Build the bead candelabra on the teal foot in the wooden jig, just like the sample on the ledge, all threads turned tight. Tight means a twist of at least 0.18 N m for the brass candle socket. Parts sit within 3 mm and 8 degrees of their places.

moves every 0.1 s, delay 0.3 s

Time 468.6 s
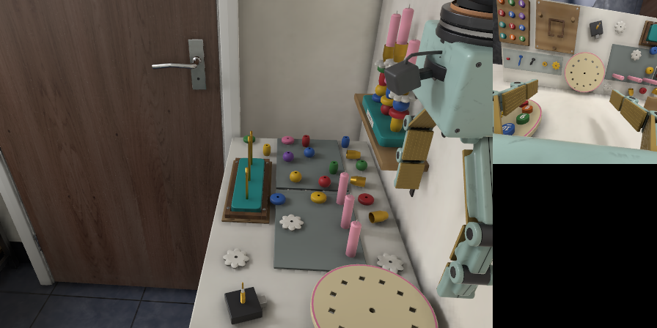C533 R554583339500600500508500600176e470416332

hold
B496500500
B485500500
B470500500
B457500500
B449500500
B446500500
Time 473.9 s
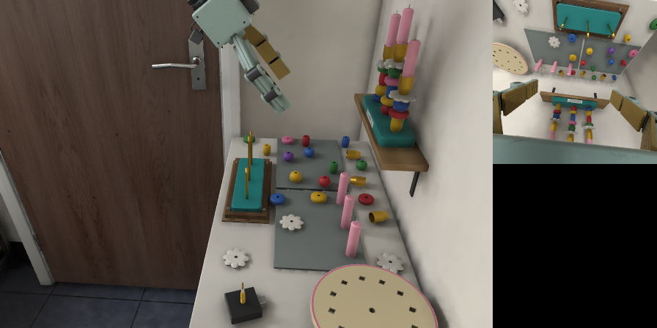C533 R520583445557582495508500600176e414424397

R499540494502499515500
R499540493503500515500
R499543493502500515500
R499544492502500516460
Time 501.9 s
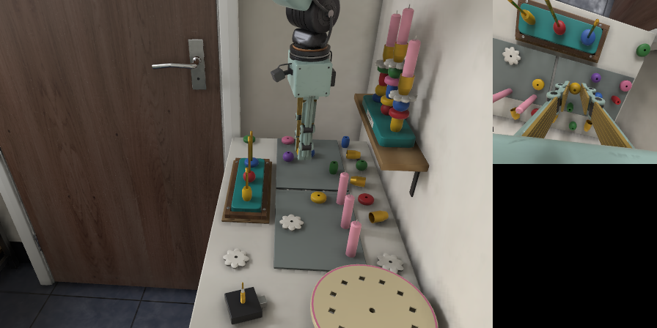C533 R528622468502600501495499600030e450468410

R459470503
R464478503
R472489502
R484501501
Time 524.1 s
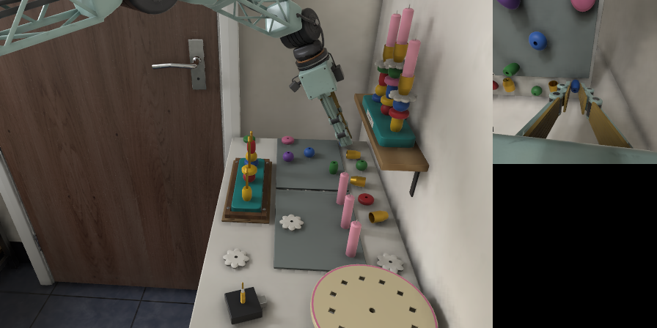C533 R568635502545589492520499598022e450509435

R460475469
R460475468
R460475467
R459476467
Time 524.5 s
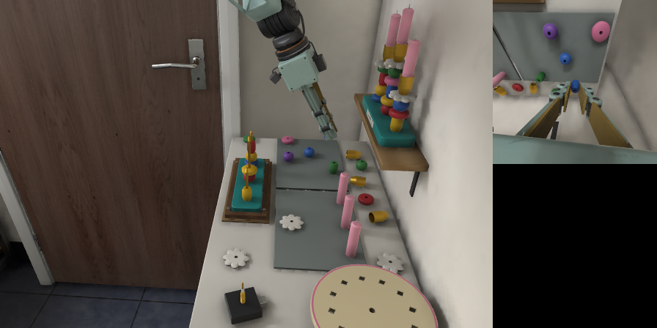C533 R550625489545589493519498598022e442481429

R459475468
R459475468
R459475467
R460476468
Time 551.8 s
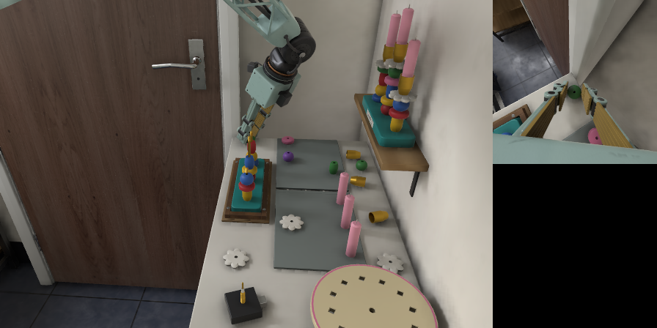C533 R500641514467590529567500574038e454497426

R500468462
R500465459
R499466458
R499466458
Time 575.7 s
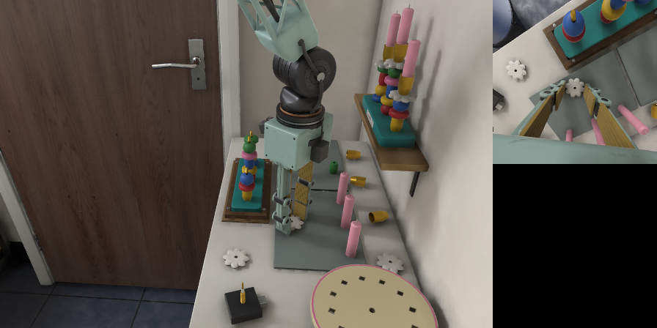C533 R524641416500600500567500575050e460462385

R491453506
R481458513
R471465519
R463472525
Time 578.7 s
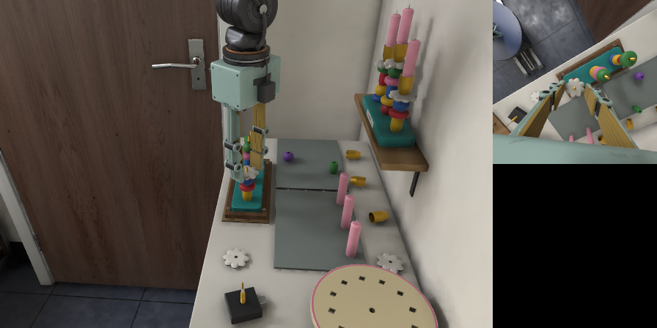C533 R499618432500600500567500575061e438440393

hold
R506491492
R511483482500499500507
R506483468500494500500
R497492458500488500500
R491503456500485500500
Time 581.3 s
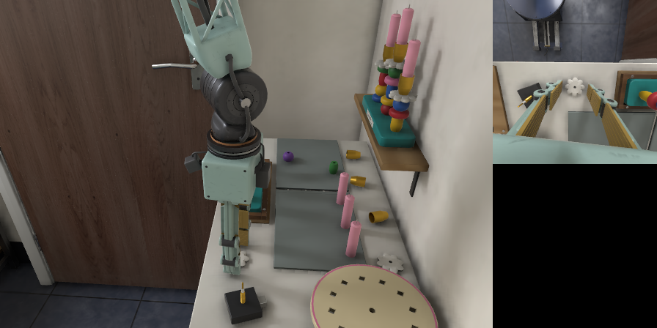C533 R494642391500600500521500598068e454448374

R500500500500500500477
hold
hold
hold
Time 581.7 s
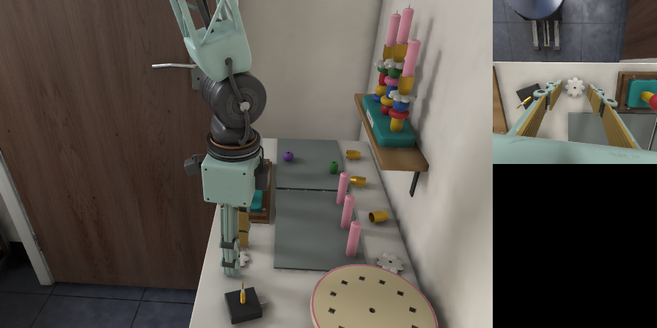C533 R494643391500600500521500598068e454448375

hold
hold
hold
R500500500500500500494
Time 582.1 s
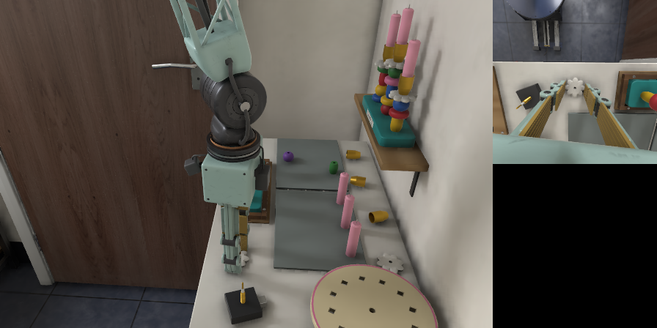C533 R494643391500600500521500598050e454448375

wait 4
R500485500
R500468501
R500456504
R501455509
R503459520
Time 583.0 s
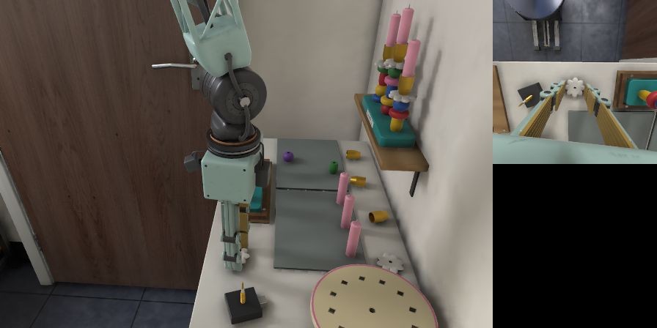C533 R494634391501600500521500598050e451443373

R504466531
R506475542
R506478549
R507479552
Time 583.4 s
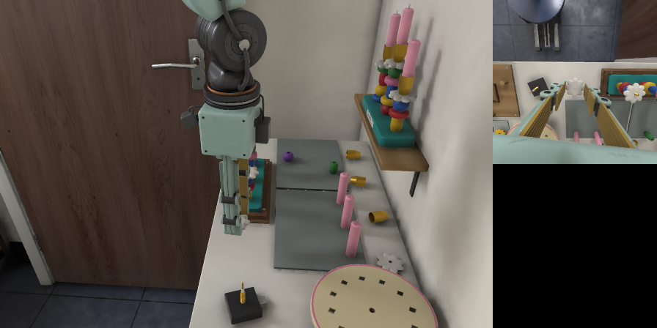C533 R495617401500600500521500598050e440432374

R507480551
R507480550
R506480551
R506480551
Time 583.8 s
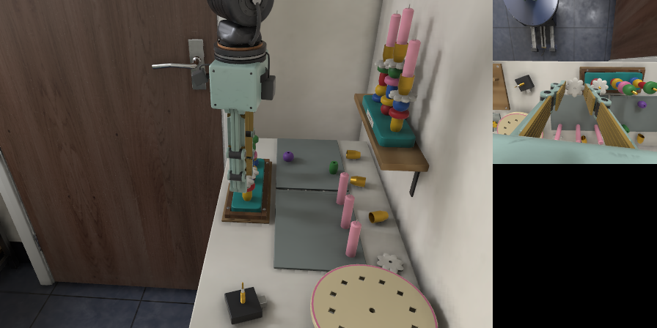C533 R497608422500600498521502598050e434432384

R506482548
R506488541
R504495532
R502505519
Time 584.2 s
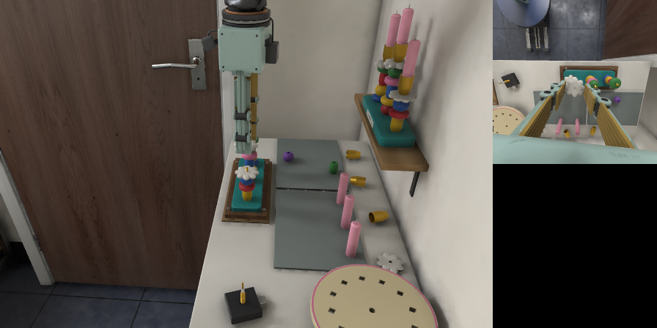C533 R500600444499600498521502598050e430434393

R501511508
R501509502
hold
hold
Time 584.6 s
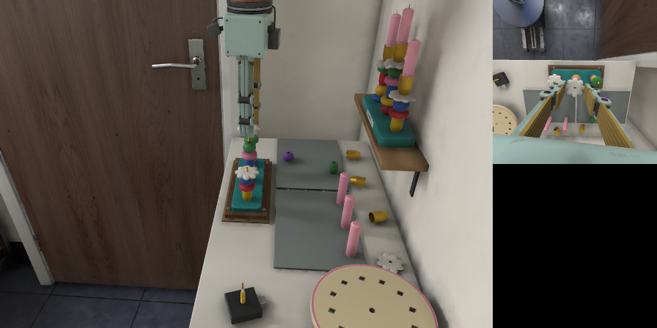C533 R501602451500600499521501598050e431438398

R500504500
R500509500
R500511500
R500510500
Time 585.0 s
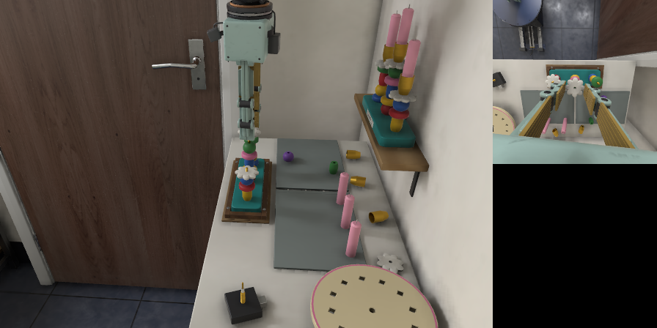C533 R501603451500600500521500598050e431438398

R500509500
R500508500
R500505500
hold
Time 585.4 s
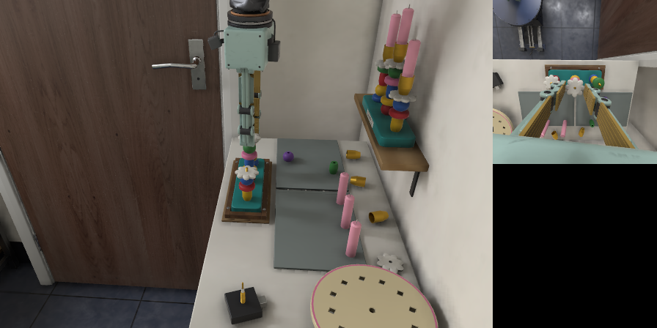C533 R501607451500600500521500598050e433440400

hold
R500500500500500500511
hold
hold
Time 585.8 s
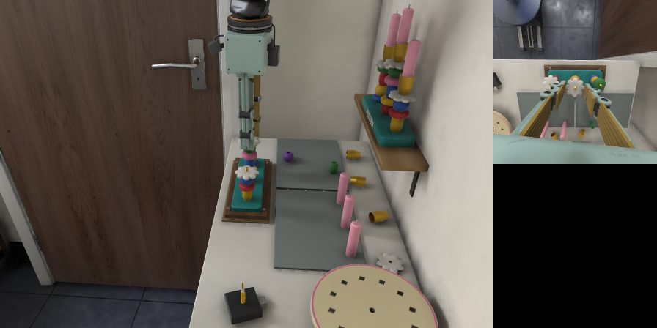C533 R501608451500600500521500598050e434441400

hold
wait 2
R511491495
R523482489500499499500
R532482479501496498500
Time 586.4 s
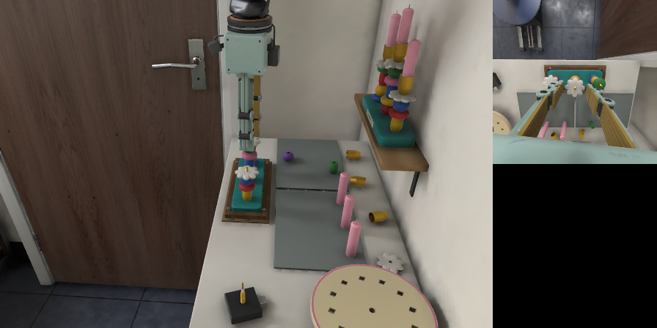C533 R501608451500600500521500598061e434441400

R534489471501492496500
R537494463500490494500
R537495460500489493500
R538499459500489493500
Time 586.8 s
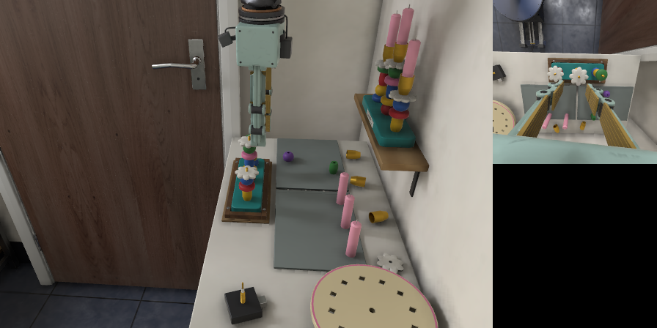C533 R511602445502600501516499599061e437439393

R538502459501489493500
R537505459500489493500
R536508459500489492500
R536513461500489492500
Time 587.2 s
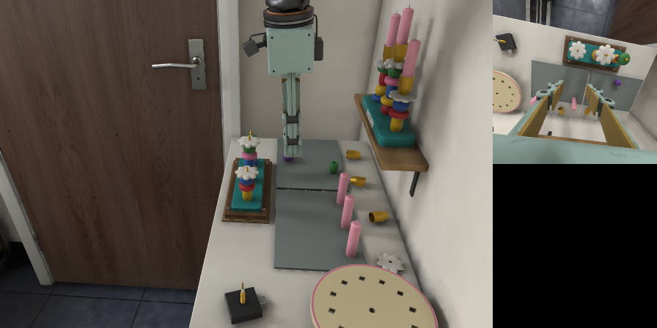C533 R529601426511599504498497600061e442438382

R535517461500489492500
R535521462500490492500
R534523463500490492500
R534525463500489493500
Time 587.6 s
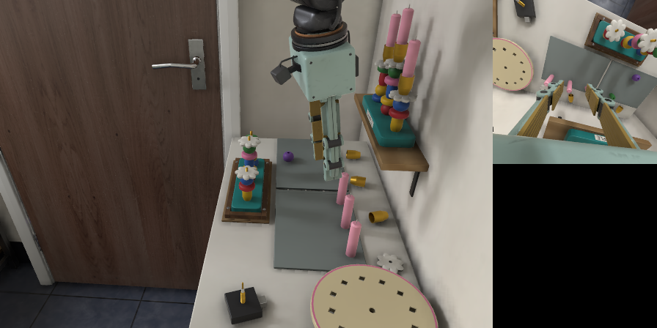C533 R543605411518598507482496598061e450441371

R533527464501489493500
R531530469501490493500
R529534476500492493500
R524539487500495495500
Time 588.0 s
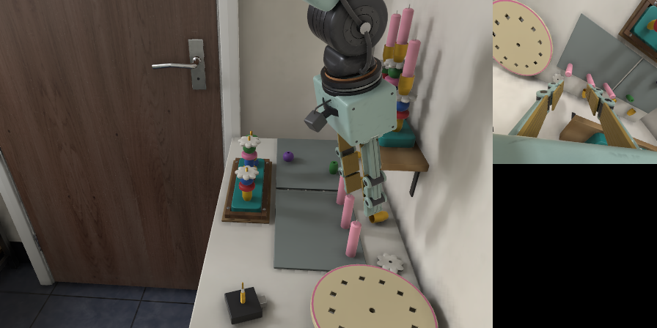C533 R558615395525596511466498594061e460449361

R519539496
R511529501
R505516503
hold
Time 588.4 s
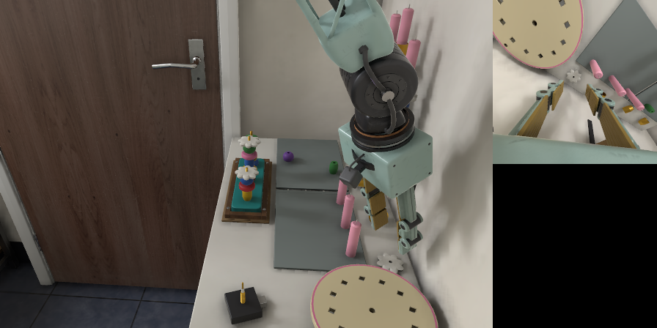C533 R569630386529594515456499590061e470462357

hold
hold
R500500500
hold
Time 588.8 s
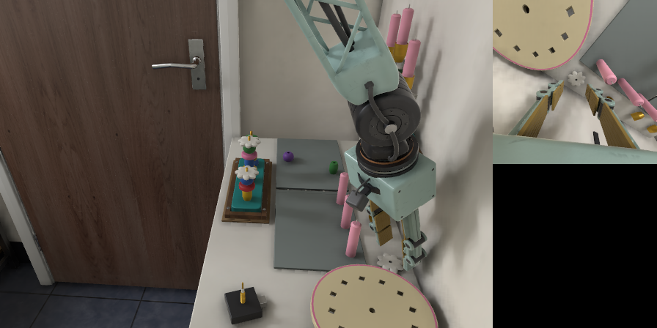C533 R572636387530594515457500590061e472465357

hold
R500508501
R501516501
R501516501
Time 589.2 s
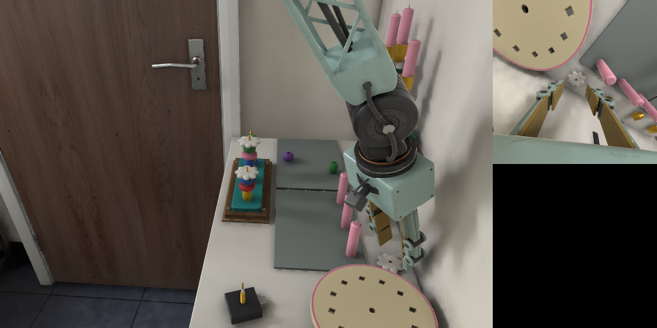C533 R572636387531594515457500590061e472465357

R500509500
R500503500
hold
hold
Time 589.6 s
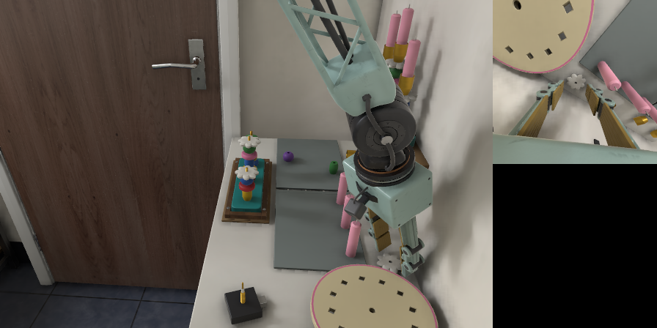C533 R572641387531594515457500590061e474469358

R500499500500500500485
R500500500
hold
hold
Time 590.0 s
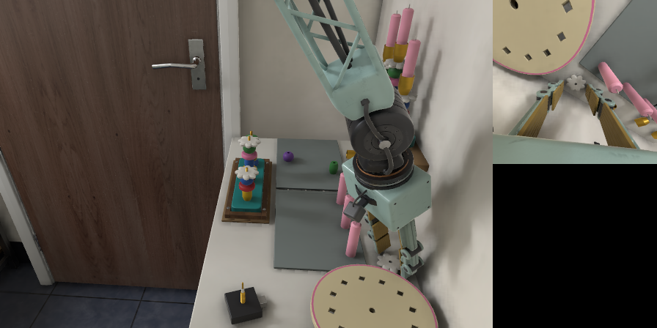C533 R572642387531594515457500590061e474469358

hold
hold
R500500500500500500494
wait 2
R500484500
R499468501
R492454502
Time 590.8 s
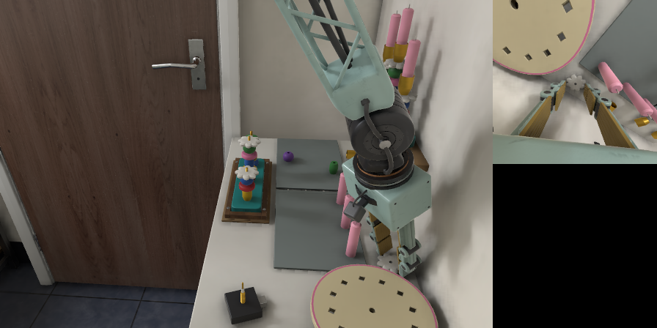C533 R572642387531594515457500590050e474469358

R487453504500499501500
R478453507499497501500
R470456510499495501500
R465462516500494501500
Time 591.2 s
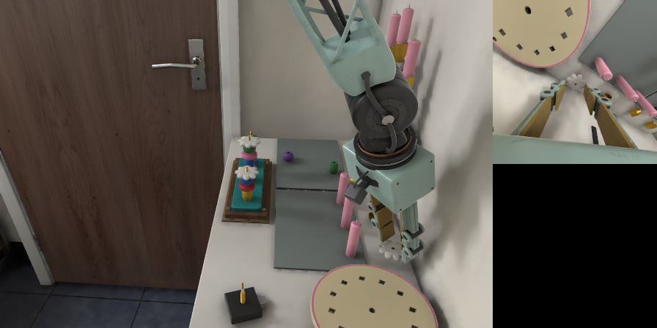C533 R569625388532594515456500590050e467457357

R463467521500494502500
R465475527500495502500
R467483532500495502500
R469490536500494502500
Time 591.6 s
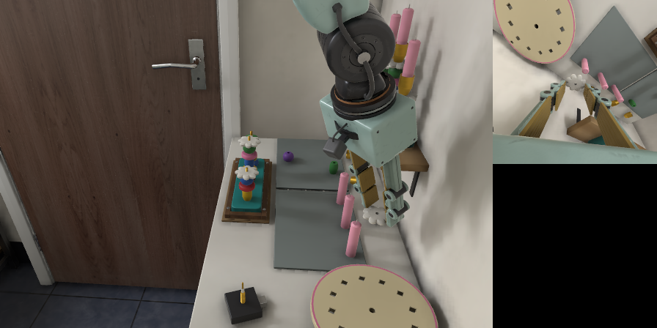C533 R557609393532593517451501587050e453440359

R470494540500494502500
R471498545500494502500
R470500547501494501500
R470501548501495501500
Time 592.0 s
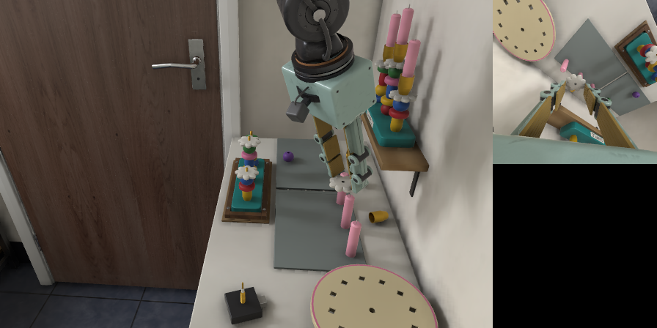C533 R541602409529594519443501582050e444434366

R470500548501495501500
R471500548501494501500
R471500548501494500500
R470501549501494500500
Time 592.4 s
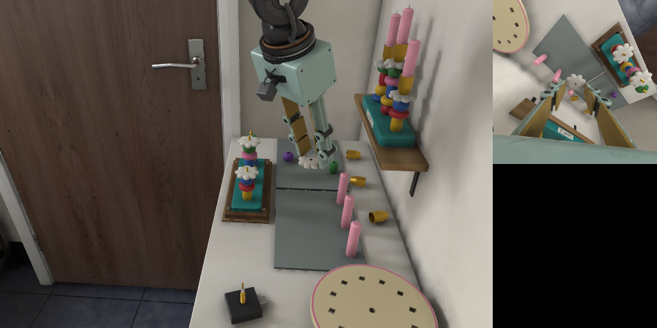C533 R530602427527594521438501579050e438432378

R470501549501494501500
R470500548501495501500
R471501547501495501500
R474503542501495501500
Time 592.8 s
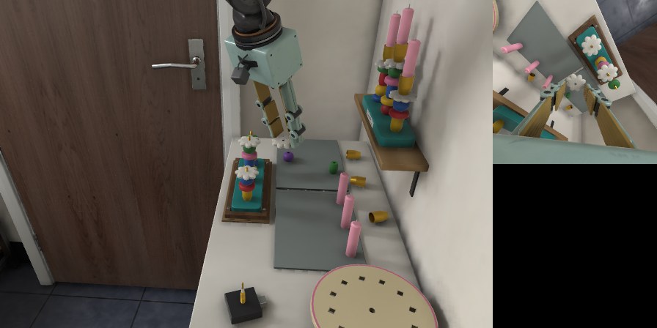C533 R517603447526594523432501573050e431432389

R479507534501495501500
R487510522
R494512511
R499509503
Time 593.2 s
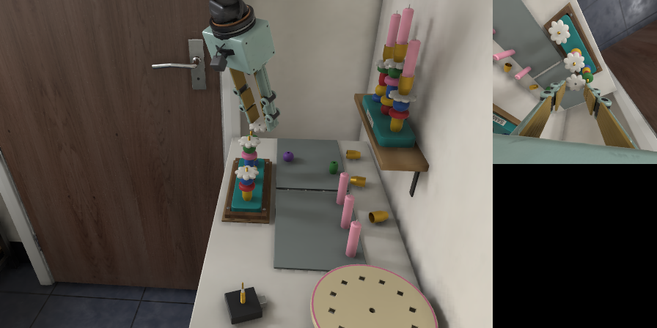C533 R505604466524594524427501568050e426434399

hold
hold
hold
R500504500
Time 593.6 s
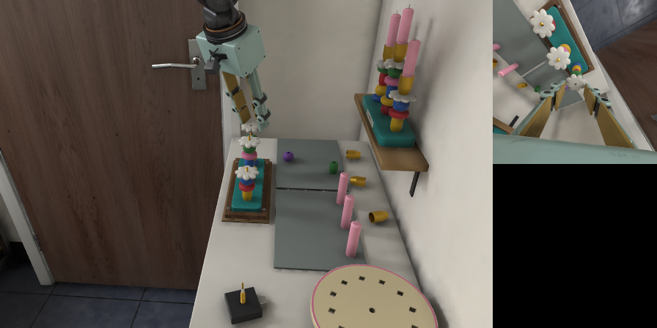C533 R503608470523594525426500567050e427436402

R500508500
R500510500
R500510500
R500509500
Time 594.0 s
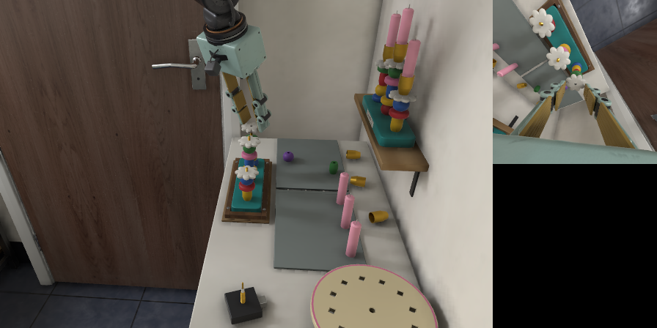C533 R503609470522594525426500567050e427437402

R500509500
R500505500
R500502500
hold
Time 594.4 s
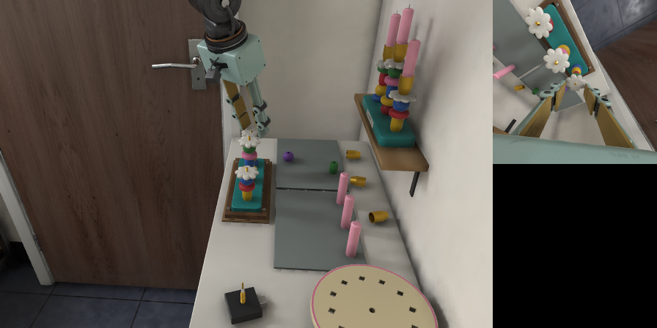C533 R503613470523594525426500567050e429439404

hold
R500500500500500500511
hold
hold
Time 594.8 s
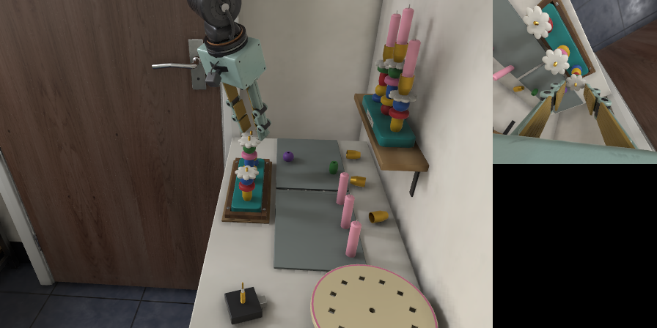C533 R503614470523594525426500567050e429440404

hold
hold
hold
hold
hold
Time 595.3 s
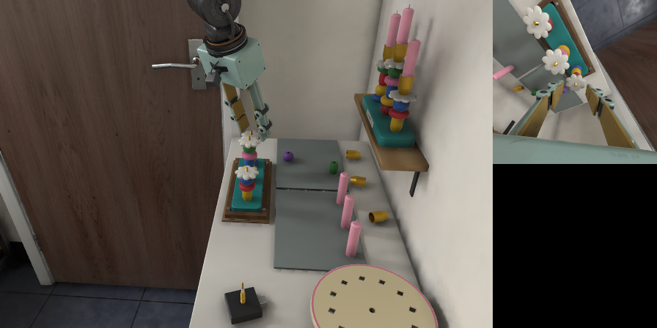C533 R503614470523594525426500567061e429440404

R506490504
R514481508500500499486
R521484509501505498500
R526496509501510496500
R527505508502512495500
R526507507502512495500
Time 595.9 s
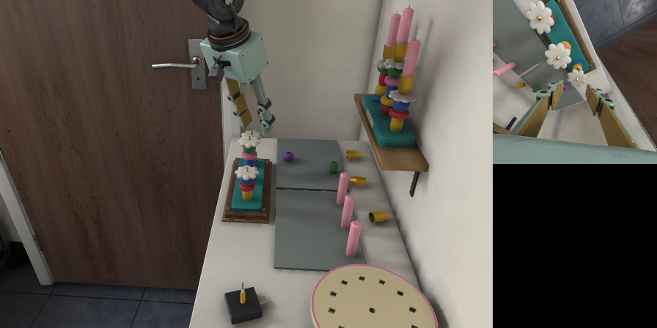C533 R507608473524594525426500568061e428439403

R525508505502511495500
R525509506501510494500
R525509505501510494500
R525508506502510494500
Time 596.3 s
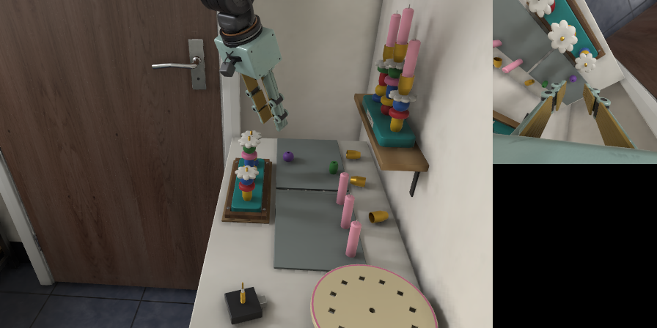C533 R518610476532592523439502579047e432444407

R527510506502511495500
R529510507502512494500
R532511508502513494500
R536511509502514493500
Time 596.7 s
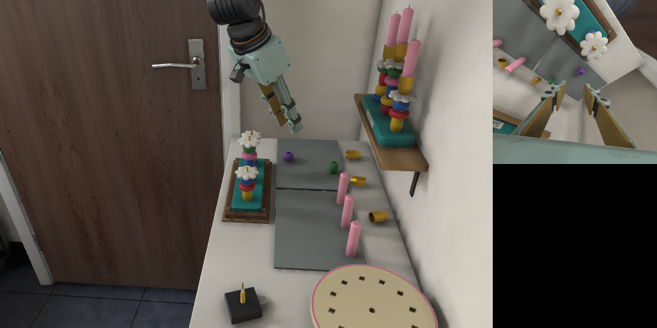C533 R530615478542589519453503588047e435451411

R539513509502516493500
R542514510502517492500
R543514510502517491500
R542514509502517491500
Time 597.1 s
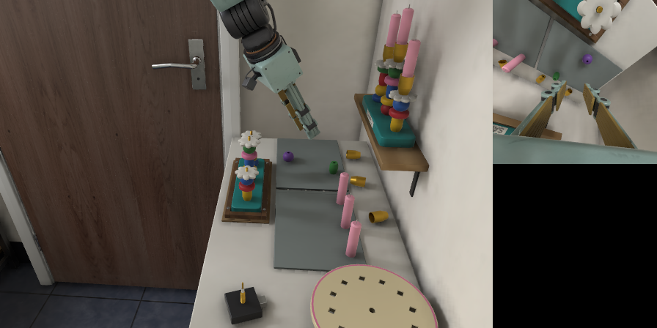C533 R542619481550586512470504595047e440463418

R540514509502517491500
R537515509502515491500
R531516508502512492500
R522514505501508493500
